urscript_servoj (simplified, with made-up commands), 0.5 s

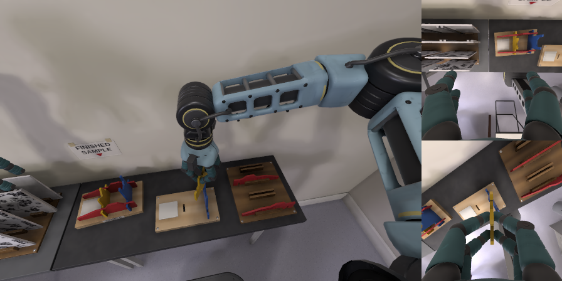R joints 108 25 -104 112 -77 79 23, 382 -33 220, -1 -1 -100, -49 -87 1, 0, tips 19 -7 130, 19 8 131, -19 8 130, -19 -7 131. L joints 149 88 -129 110 -81 108 -67, 381 424 316, 0 0 -100, 0 -100 0, 112, tips 19 66 131, 19 -66 131, -19 -66 131, -19 66 131. Torso joints 721. Base. Head -10 48. Camera 131 -12 632, 66 -12 -74, -17 -99 0
right: servoj([1.8842, 0.4312, -1.8113, 1.9479, -1.3374, 1.3840, 0.4027])
right: rq_move(255)
right: set_thumb([0.019, -0.007, 0.130])
right: set_index([0.019, 0.008, 0.131])
right: set_middle([-0.019, 0.008, 0.130])
right: set_ring([-0.019, -0.007, 0.131])
left: servoj([2.5955, 1.5316, -2.2508, 1.9217, -1.4164, 1.8809, -1.1700])
left: rq_move(0)
left: set_thumb([0.019, 0.066, 0.131])
left: set_index([0.019, -0.066, 0.131])
left: set_middle([-0.019, -0.066, 0.131])
left: set_ring([-0.019, 0.066, 0.131])
set_torso([0.721])
set_base([0.000, 0.000, 0.0000])
set_head([-0.1733, 0.8364])

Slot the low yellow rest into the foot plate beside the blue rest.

right: servoj([1.7147, 0.1759, -1.8757, 1.7554, -1.4811, 1.2687, 0.0746])
right: set_thumb([0.019, 0.018, 0.113])
right: set_index([0.019, -0.032, 0.099])
right: set_middle([-0.019, -0.028, 0.102])
right: set_ring([-0.019, 0.031, 0.100])
left: servoj([2.5968, 1.5300, -2.2494, 1.9220, -1.4131, 1.8824, -1.1677])
